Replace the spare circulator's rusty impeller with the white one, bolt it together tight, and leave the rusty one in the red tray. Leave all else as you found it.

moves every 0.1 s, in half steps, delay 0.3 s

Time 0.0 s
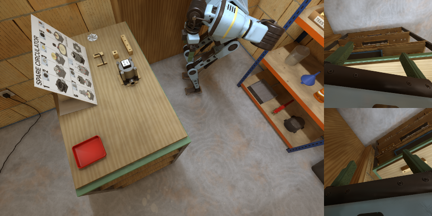C566 R496650495500600500511500401110e507610570 L536667403501600500510500401110e610625387

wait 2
B501503502
B502506503
B503508505
B505511506
B506513508
B506516509
B507518511
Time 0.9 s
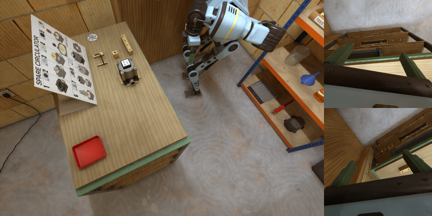C566 R496650490500600500513500401110e506610566 L537667398501600500512500401110e611624384

B508521512
B509523513
B510525514
B511527516
B512529517
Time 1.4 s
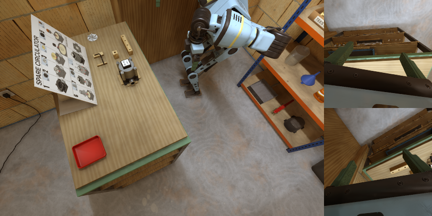C566 R494650473500600500517500401110e501610551 L540667384501600500516500401110e614624374

B512531518
B513533519
B513535520
B514536521
B514537521
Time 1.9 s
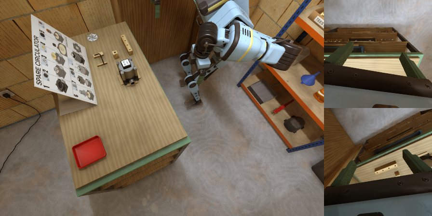C566 R494650452500600500523500403110e495610528 L544667365501600500522500402110e620625358

B515538522
B515538523
B515539523
B516540523
B516541523
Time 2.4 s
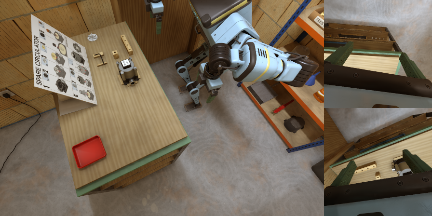C566 R495650422500600500531500405110e490610498 L552667340501600500530500405110e628625339

B516541524
B515540523
B515540523
B515540523
B516539523
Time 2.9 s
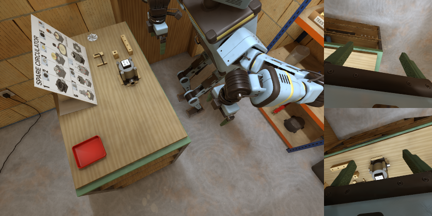C566 R499650387500600500540500408110e488610466 L565667311501600500539500408110e639625320

B515539522
B515538522
B514537521
B514535521
B513533520
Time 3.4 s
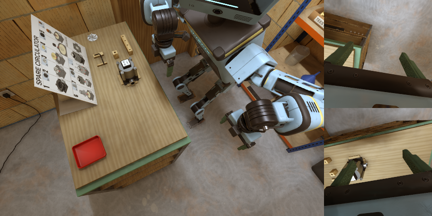C566 R505650360500600500547500412110e488610434 L576667289501600500546500411110e651625302

B513532519
B512531517
B511529516
B510527516
B510524515
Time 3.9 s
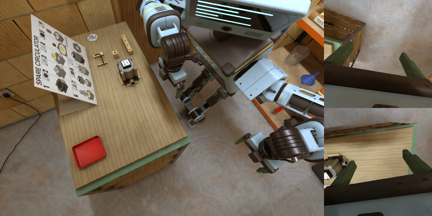C566 R513650335500600500553500415110e490610408 L589667269501600500552500415110e663625287

B509522513
B508520511
B507518510
B506515509
B505512507
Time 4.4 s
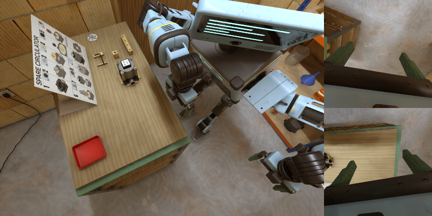C566 R520650317500600500558500418110e493610389 L599667255501600500557500418110e671625277

B504510506
B503507504
B502505503
hold
hold
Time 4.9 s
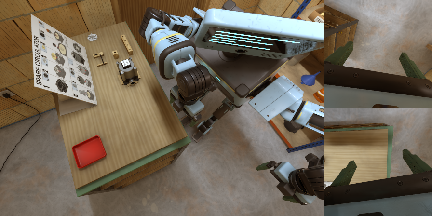C566 R523650308500600500560500420110e495610379 L604667249501600500559500419110e676625273

hold
hold
hold
hold
R500496500e495508494 L500496500
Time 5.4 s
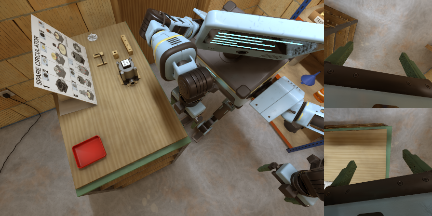C566 R524650308500600500560500420110e495610379 L604667249501600500559500419110e676625272

R502480501e488518486 L500482500e501482502
R502464501499500502500e489516480 L500464500499500502500e503466503
R500456500e493506481 L500456500e504460501
R500462500e498498485 L500462500e501462496
R498478499e498504487 L500476500501500498500e499474496
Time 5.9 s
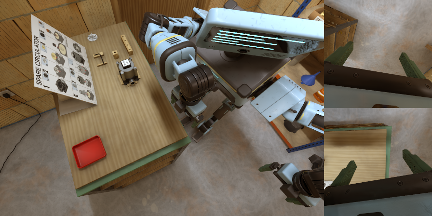C566 R524645308500600499560500420110e493613376 L605662248500600500559500419110e677621273

R499496498501500498500e497516489 L498494499
hold
L500500500
hold
R499500502
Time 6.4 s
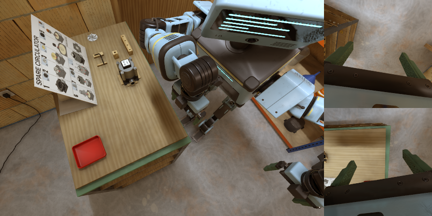C566 R524640308500600500560499420110e493615373 L604657248501600500559500419110e677615272

R497498503500514500500e500486508
R493490510500556500500e505442533
R485484523500598500460e505420554
R472486544500614500460e489438565
R459496561500616500460e470464572
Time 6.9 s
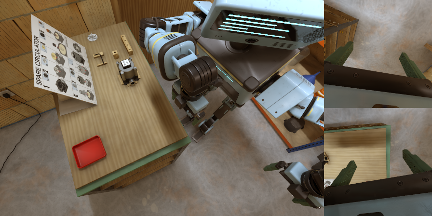C566 R523640309500600500545500411110e493609376 L604657248501600500559500419110e677615272

R448504576500616500460e459476586
R443510583500616500460e458482596
R444514588501616498460e464484600
R444516588500616500472e473484603
R442520587500618500500e480488601
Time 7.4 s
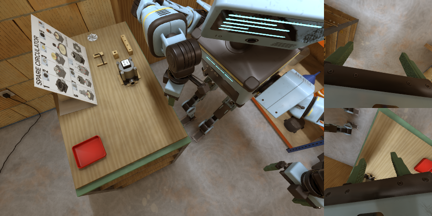C566 R511639325500600500443500418044e486599397 L604657248501600500559500419110e677615272

R443522585501616498500e484494600
R446520582500614500500e491496593
R448522581502610501500e483518585
R447524580502610499500e468550578
R445528579502610499500e470558579
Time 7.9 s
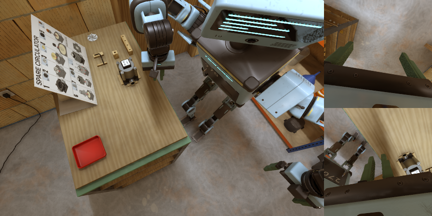C566 R496645348500600499401500512016e480596425 L604657249501600500559500419110e677615272

R444528581502612501500e480556580
R446528582502616501500e492548583
R446530582502616501500
R446534582502616501500e505548581
R446536582502616501500
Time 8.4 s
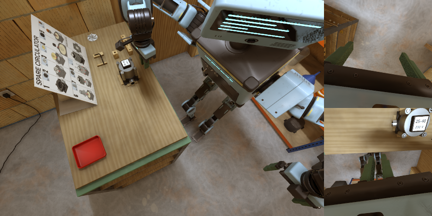C566 R481652370501600499461501592016e474610447 L604657249501600500559500419110e677615272

R447538580502616501500
R451538573502616501500
R458540564502616501500
R469540547502616501500
R478536531500608500500
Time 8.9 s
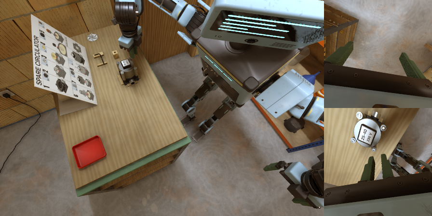C566 R466662392500600500563500578016e477622467 L604657249501600500559500419110e677615272

R489526515500568500500
R496514505
hold
hold
hold
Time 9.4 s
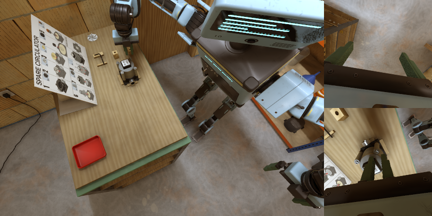C566 R461670400500600499599500515016e479629474 L604657249501600500559500419110e677615272

R497510503
R494520505
R494526505
R498526501
R499524498
R499522498
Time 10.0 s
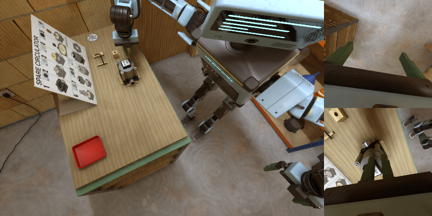C566 R460672400500600500599500516016e479630475 L605657249501600500559500419110e677615272

R501514498
R500508500500492500484
R500502500500454500500
R498500499500412500500
R498500499500390500500
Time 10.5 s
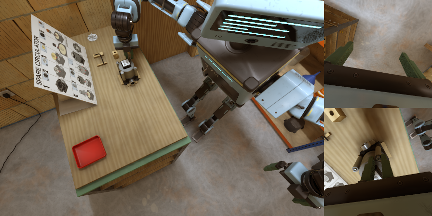C566 R460678400500600500599500517015e479632475 L604657249501600500559500419110e677615272

R498500499499386502500e500500500
R496500499499384502500
R496500499498384501500
R496500499498386499500e501500502
R498500499500394500500
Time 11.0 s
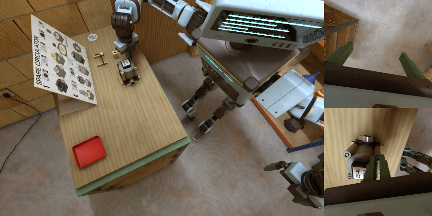C566 R461678400500600500552500585008e479633475 L605657249501600500559500419110e677615272

R499500498499432502500
R499500498499474502500
hold
hold
R498500499498456499500
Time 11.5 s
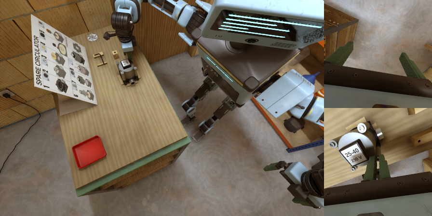C566 R460678400500600500472500596007e479633475 L605657249501600500559500419110e677615272

R498502499498410499500
R498502499500392500500e501502504
R498502501500392500500
R498502501498392499500
R498500501498390499500e502498501
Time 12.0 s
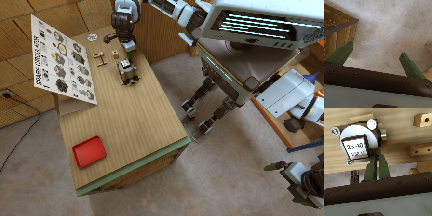C566 R460678400500600500434500575007e479634475 L605657249501600500559500419110e677615272

R498500501499390502500
R498500501499390502500
R498500501500392500500
R498500501500392500500
R496500501500390500500e500498500
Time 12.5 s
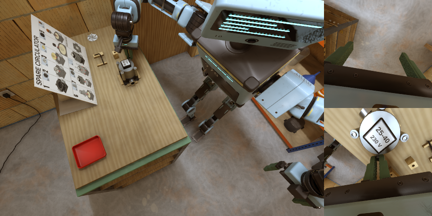C566 R460678400500600500401500483007e479634475 L605657248501600500559500419110e677615272

R496500501500390500500
R496500499500392500500
R496500499500392500500
R496500499498390499500e500500500
R496500499498390501500
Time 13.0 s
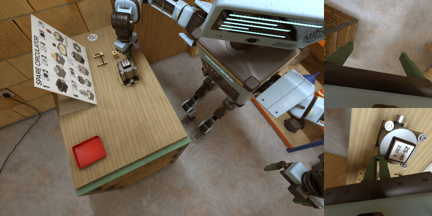C566 R460678400500600500462500407007e478635474 L605657249501600500559500419110e677615272

R496500499498390501500
R496500499499392502500
R496500499499392502500e501496498
R498500499499406502510
R499500502500482500506
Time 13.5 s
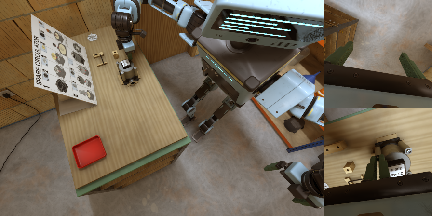C566 R460678400501600500559500419007e478636474 L605657249501600500559500419110e677615272

R503500505500566500500
R505500504500608500500
R506500500500614500500e503496503
R503500497500614500500
R499500496500616500500
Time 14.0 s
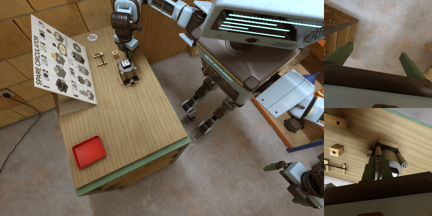C566 R461678401500600500570500428013e478636475 L604657249501600500559500419110e677615272

R495500496500616500500
R492500500502618501500e501490498
R493500504502620501500
R494500506500622500500
R498500506500620500500
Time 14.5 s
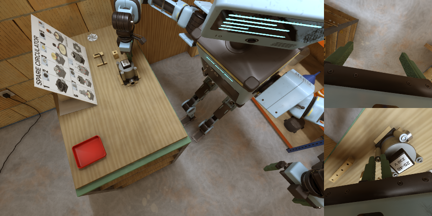C566 R461678400500600500471500404013e478634475 L604657249501600500559500419110e677615272

R501500502500616500500
R504500501500614500500e503496503
R504500501500616500500
R504500499500616500500
R504502499502614501500
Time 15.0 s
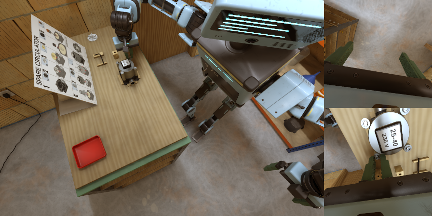C566 R460678401500600500401500483013e479634476 L604657249501600500559500419110e677615272

R503500497502614501500e501490498
R504500495500616500500
R503498497500616500500
R501500496500614500500
R497500497500616500500
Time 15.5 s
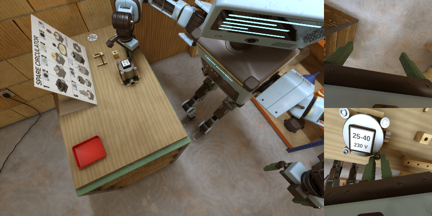C566 R461678401500600500438500578013e479633475 L604657249501600500559500419110e677615272

R494500498500618500500e501492498
R489500501502620501500
R490500505502620499500
R496502507500620500500
R498500501499618502500e503496503
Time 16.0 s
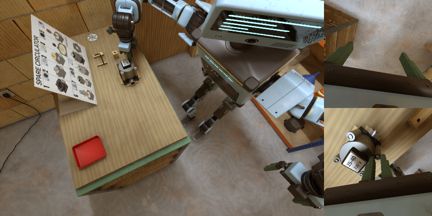C566 R461678400500600500540500592013e479632475 L605657248501600500559500419110e677615272

R502500494500606500500
R504500495501564498500
hold
R500500500500502500500
hold
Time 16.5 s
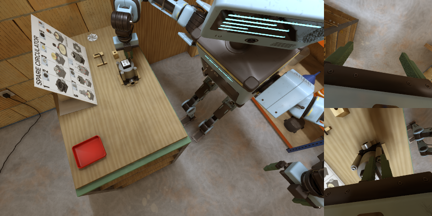C566 R460678400500600500599500514013e479632475 L604657249501600500559500419110e677615272

R500500500500488500486
R500500500500448500500
R500500500500408500500
R498500499499388502500e500500500
R498500499499386502500
